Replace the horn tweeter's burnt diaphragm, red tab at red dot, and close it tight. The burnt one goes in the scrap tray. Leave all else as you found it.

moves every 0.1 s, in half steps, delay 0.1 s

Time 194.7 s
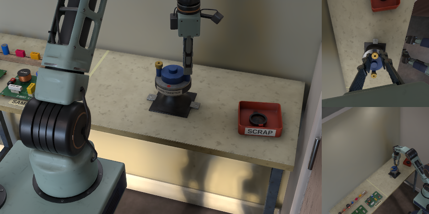C540 R515695535500600500524500403031e469581475

R500500500502384500500
R500498500502382500500
R500498500500384500500
R500500500500384500500
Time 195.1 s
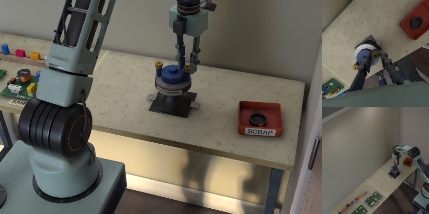C540 R515694535499600500590501456031e475580471

R500502500500382500500
R500500500500382500500
R500500500500382500500
R500502500500384500500
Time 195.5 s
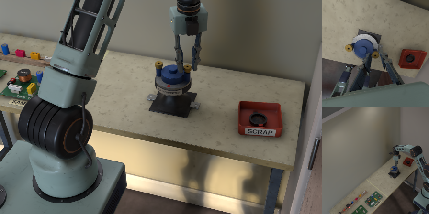C540 R515694535499600500591501542031e481580467

R500502500500382500500
R500500500500382500500
R500498500502384500500
R500500500502382500500
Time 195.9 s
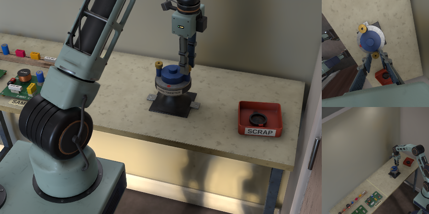C540 R515694535499600500525500597031e488581464

R500502498500382500500
R498502500500384500500
R500500500500384500500
R500500500500382500500
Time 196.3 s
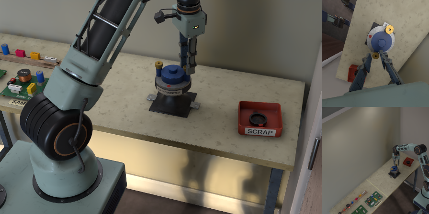C540 R515695535499600500441500581031e494583460

R500500500500390500500
R500500500502432500500
hold
R500500500500498500500
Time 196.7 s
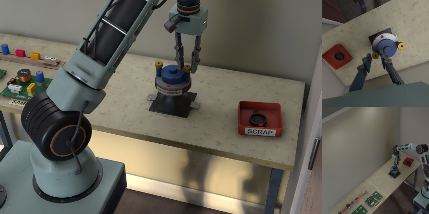C540 R515694535499600500408499540031e498585458

hold
R500500500500502500485
R500500500500512500500
R500500500500528500500
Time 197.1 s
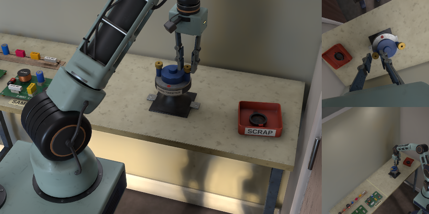C540 R515695535499600500410499543023e498584459

R500500500500564500500
R500500500500598500500
R502500500500614500500
R502500498500618500490
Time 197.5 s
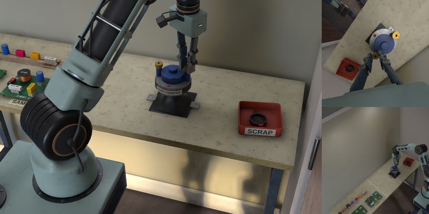C540 R515695535499600500444499583023e494583460

R502500498500616500500
R502500498500618500500
R502500498500618500500
R503500496500618502500
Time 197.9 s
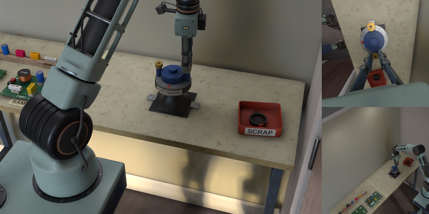C540 R515695536499600501539500592022e486581464

R503500496498618502500
R503500494498618500500
R501500494498616502500
R501500494498618502500
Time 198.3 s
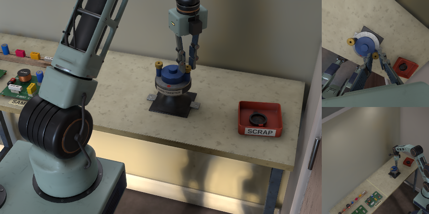C540 R515695536500600501596500527022e480580468

R501500494498618502500
R499500494498618502500
R499500494498616502500
R499498494499616504500
